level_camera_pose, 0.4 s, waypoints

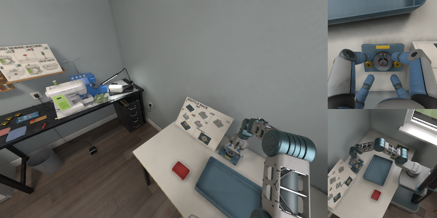R 507 733 440, 0 100 0, 4 0 100, 68, tips 0 -44 157, 43 0 157, 0 43 157, -43 0 157. Base. Camera 1565, 0 62 78, 100 0 0
R627683360500600500504500600068t500500500i500500500m500500500r500500500 B500500500

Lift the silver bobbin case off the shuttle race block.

R626692360500600500504500600068
